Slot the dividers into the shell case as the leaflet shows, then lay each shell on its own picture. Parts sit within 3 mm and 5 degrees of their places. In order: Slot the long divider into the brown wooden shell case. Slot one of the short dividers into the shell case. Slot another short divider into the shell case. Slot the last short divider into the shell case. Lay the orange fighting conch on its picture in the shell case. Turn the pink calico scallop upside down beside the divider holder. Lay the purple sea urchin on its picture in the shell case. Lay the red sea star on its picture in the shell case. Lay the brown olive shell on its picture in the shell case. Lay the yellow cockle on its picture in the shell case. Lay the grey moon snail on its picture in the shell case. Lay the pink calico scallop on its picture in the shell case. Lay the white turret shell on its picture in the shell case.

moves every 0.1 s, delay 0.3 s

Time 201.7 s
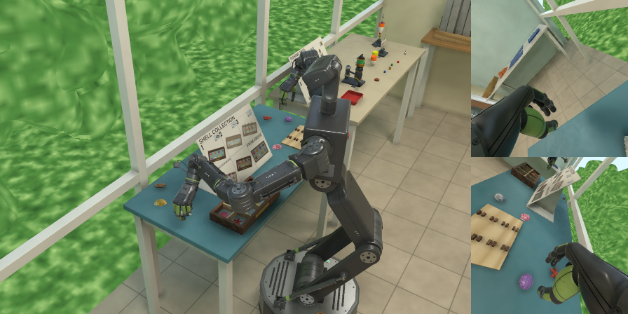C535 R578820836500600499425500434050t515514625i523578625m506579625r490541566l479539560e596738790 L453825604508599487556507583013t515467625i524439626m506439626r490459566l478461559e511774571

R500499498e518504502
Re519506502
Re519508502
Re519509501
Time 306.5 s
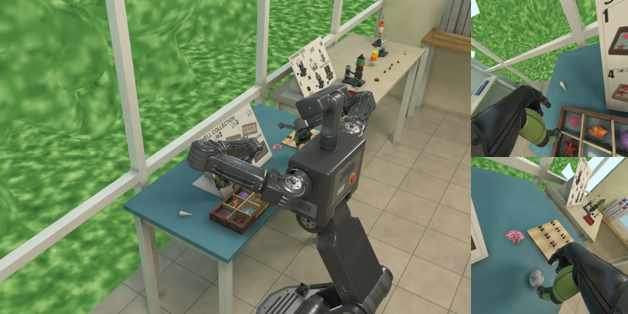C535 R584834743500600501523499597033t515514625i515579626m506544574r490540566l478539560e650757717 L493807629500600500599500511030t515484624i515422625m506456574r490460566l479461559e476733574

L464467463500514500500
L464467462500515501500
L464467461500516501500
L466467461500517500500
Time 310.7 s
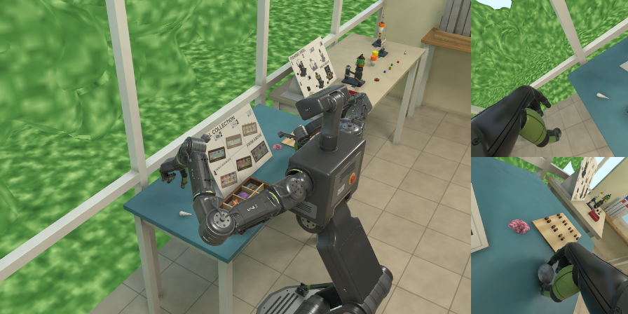C535 R585847743500600500523500597022t515521624i515572625m506544574r490540566l478539560e645761718 L450769586500600500588500452030t515484624i515422625m506456574r490460566l479461560e491747505

Rt501507499m500500497r500500497
Rt500507499m500500497r500500497l500500498
Ri500493499m500500497l500500498
Rm500500497r500500497l500500498
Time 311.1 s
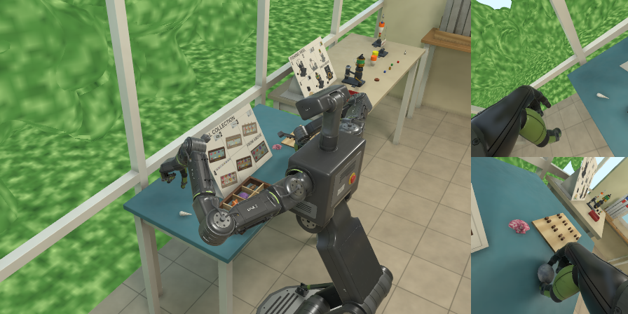C535 R585847743500600500523500597021t515522624i515571625m506544572r490540563l479539557e645761718 L450769586500600500588500452030t515484624i515422625m506456574r490460566l479461560e491747505

Rm500500497l500501498
hold
R500497500m500500497r500501498l500501498
R500489500
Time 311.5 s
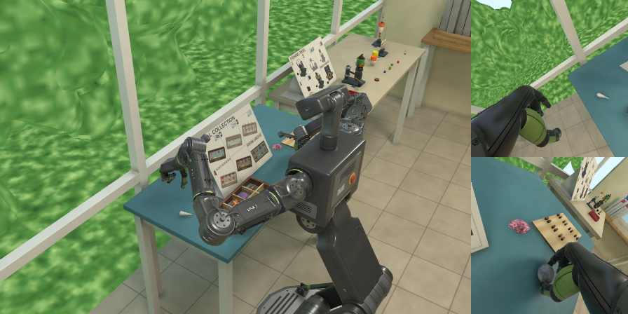C535 R585847743500600500523500597020t515522624i515571625m506544568r490540560l479539555e645761718 L450769586500600500588500452030t515484624i515422625m506456574r490460566l479461560e491747505

R501479499
R501468498500501500500m500501499r499501499
R498462496500504500500
R492470485500515500500
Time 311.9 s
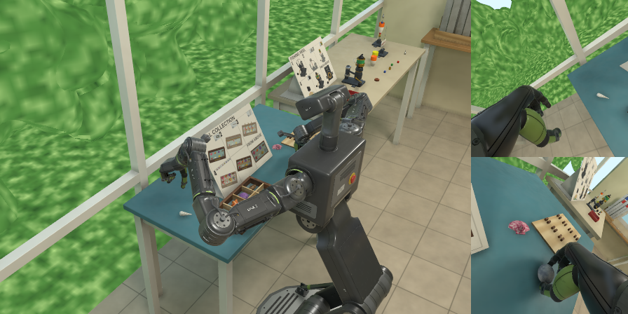C535 R585845743500600500523500597020t515522624i515571625m506544565r490541558l478541553e646760718 L450769586501600500588500452030t515484624i515422625m506456574r490460566l479461560e491747505

R485483473500526500500
R481492467500532499500e449497516
R480498466500534499500e445498513
R481500465500535499500e447500509
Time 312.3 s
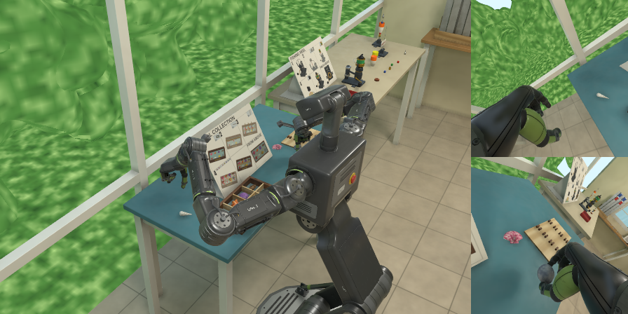C535 R583832740499600500533500594021t515522624i515571625m506545564r490542557l478541552e647758718 L450768586500600500588500452030t515484624i515422625m506456574r490460566l479461560e491747505

R482500464499535499500e450498505
R482499465499535500500e452492501 Le500499501
R481499465500535500500e456488498
R481499465500535500500e462493496
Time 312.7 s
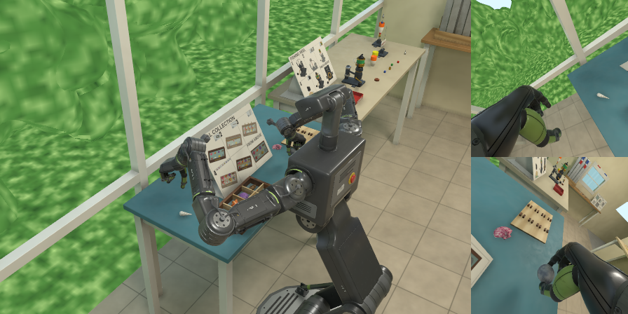C535 R575830726500600501574500567021t515522624i515571625m506545564r490542557l478541552e625757723 L450769586501600500588500452030t515484624i515422625m506456574r490460566l479461560e491747505

R481499466500535500500e468500495
R482500466499535500500e474506495
R482500465499535500500
R482500465499535500500
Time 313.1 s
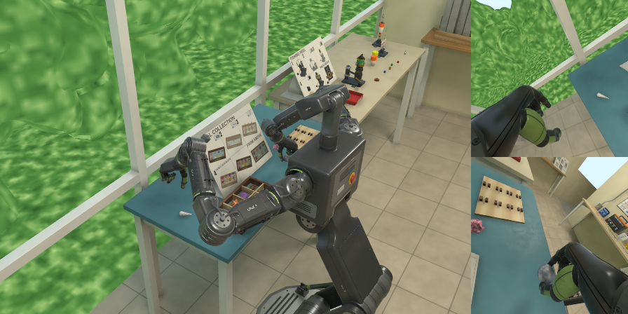C535 R566829711499600501598500522021t515522624i515571625m506545564r490542557l478541552e606754723 L450769586500600501588500452030t515484624i515422625m506456574r490460566l479461560e491747505

R482500465499535500500
R481500466500535500500
R481500466500535500500
R482500465500536501500
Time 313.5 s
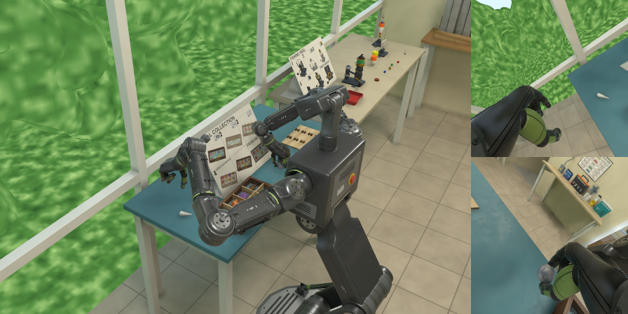C535 R558829696500600500596500470021t515522624i515571625m506545564r490542557l478541552e597756721 L450769585500600501588500452030t515484624i515422625m506456574r490460566l479461560e491747505

R482500465500536501500
R482500466499534500500
R483502468499532500500
R487507475500526501500
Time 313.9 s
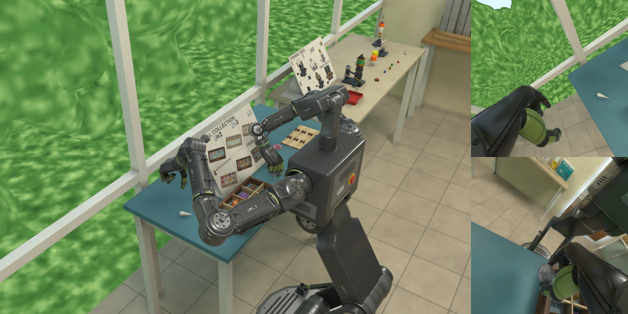C535 R549829681500600501568501427021t515522624i515571625m506545564r490542557l478541552e595759720 L450769585501600501588500452030t515484624i515422625m506456574r490460566l479461560e491747505

R491511482500519501500
R496511490499511501500
R500508496
R501504500
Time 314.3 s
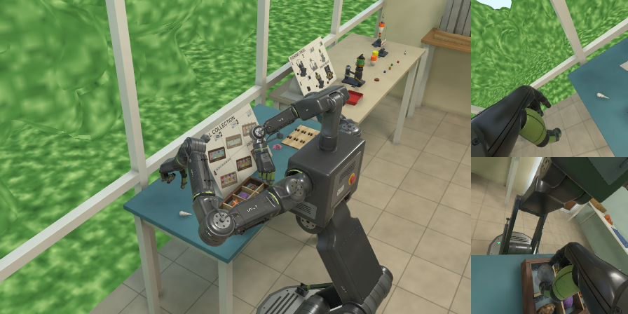C535 R541830668500600501529501404021t515522624i515571625m506545564r490542557l478541552e594761720 L450769585501600501588500452030t515484624i515422625m506456574r490460566l479461560e491747505

R501501500500501500500
Rt499507499r500501500
hold
hold
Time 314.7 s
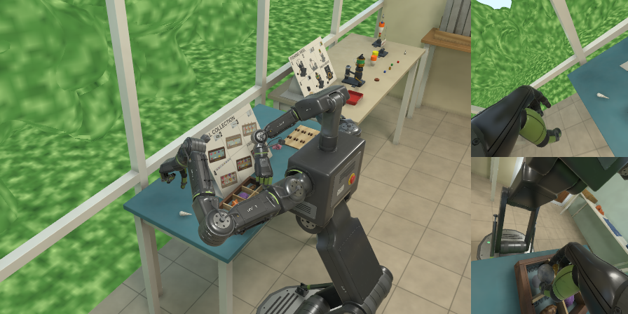C535 R540834665500600500519500402021t515522624i515571625m506545564r490542557l478541552e594763720 L450769585501600501588500452030t515484624i515422625m506456574r490460566l479461560e491747505

hold
R502499501
hold
hold
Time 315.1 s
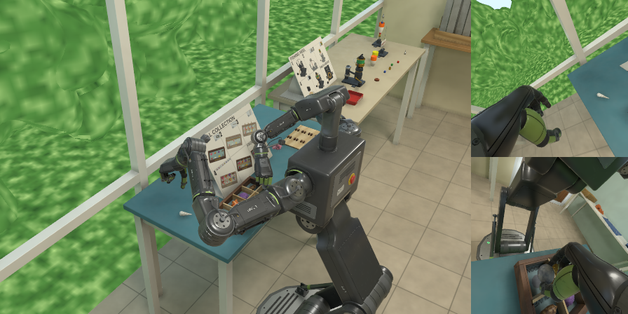C535 R540834665500600500519500402021t514522624i515571625m506545564r490542557l478541552e594763720 L450769585501600501588500452030t515484624i515422625m506456574r490460566l479461560e491747505

hold
R501504502
R501508503
R502512502
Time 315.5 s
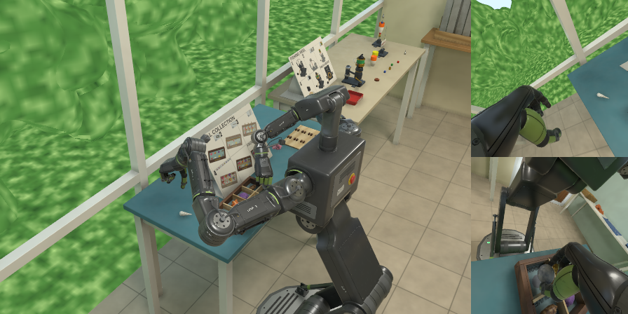C535 R540834665500600500519500402021t514522624i515571625m506545564r490542557l478541552e595763720 L450769585501600501588500452030t515484624i515422625m506456574r490460566l479461560e491747505

R501513501
R501512500
R501510500
R501507500
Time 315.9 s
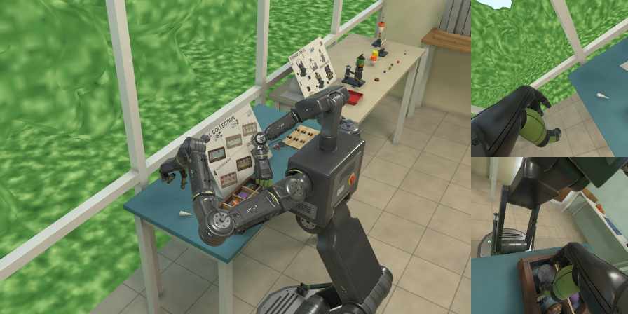C535 R540839666500600500519500402021t514522624i515571625m506545564r490542557l478541552e594765720 L450769585501600501588500452030t515484624i515422625m506456574r490460566l479461560e491747505

R502505500
R502503500
R501501501
R501500501
